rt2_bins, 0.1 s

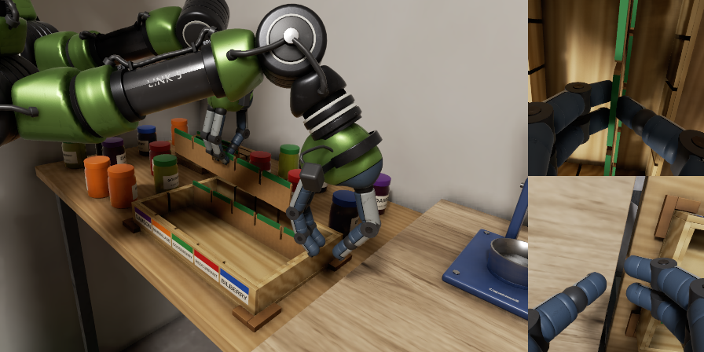R 311 -492 140, 0 0 -100, -29 96 0, 13, tips 0 -16 145, 12 15 147, -12 15 146. L 392 -196 160, -6 6 -100, 100 1 -6, 0, tips 0 6 144, 12 -8 146, -12 -8 146. Base. Camera -22 -689 380, 67 63 -38, 70 -71 5

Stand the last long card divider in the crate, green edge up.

0 128 128 128 128 128 128 227 128 128 128 128 128 128 128 128 128 120 119 121 129 129 128 254 128 128 128 128 128 128 128 128 128 128 128 128
